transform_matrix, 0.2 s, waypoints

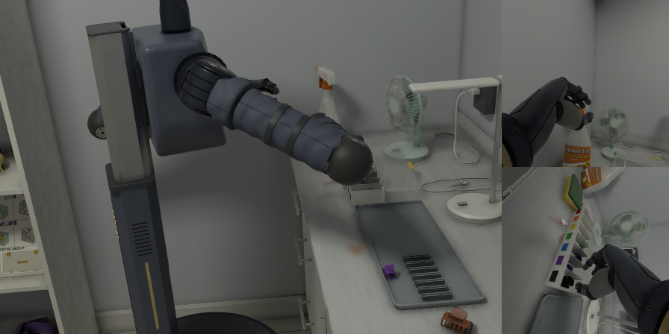R 478 -94 80, 46 -25 -85, 50 86 2, 18, tips 15 24 124, 15 70 126, 6 44 72, -10 41 64, -22 41 57. L 354 242 231, 89 -43 -13, -32 -40 -86, 15, tips 15 -32 124, 21 -62 125, 4 -62 125, -13 -62 121, -28 -64 109. Base. Camera -164 -1438 753, 23 89 -39, 96 -28 -8
right matrix: -0.729 0.503 0.464 0.478 0.437 0.864 -0.251 -0.094 -0.527 0.020 -0.850 0.080; gripper: 0.018; thumb: 0.015 0.024 0.124; index: 0.015 0.070 0.126; middle: 0.006 0.044 0.072; ring: -0.010 0.041 0.064; little: -0.022 0.041 0.057
left matrix: -0.316 -0.323 0.892 0.354 -0.808 -0.402 -0.431 0.242 0.498 -0.857 -0.134 0.231; gripper: 0.015; thumb: 0.015 -0.032 0.124; index: 0.021 -0.062 0.125; middle: 0.004 -0.062 0.125; ring: -0.013 -0.062 0.121; little: -0.028 -0.064 0.109
base: 0.000 0.000 0.000

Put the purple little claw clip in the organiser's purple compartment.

right matrix: -0.667 0.633 0.394 0.465 0.556 0.774 -0.302 -0.135 -0.496 0.018 -0.868 0.078; index: 0.016 0.070 0.126; middle: 0.006 0.044 0.074; ring: -0.010 0.041 0.065; little: -0.022 0.041 0.058
left matrix: -0.315 -0.323 0.893 0.354 -0.808 -0.402 -0.431 0.242 0.498 -0.857 -0.134 0.231
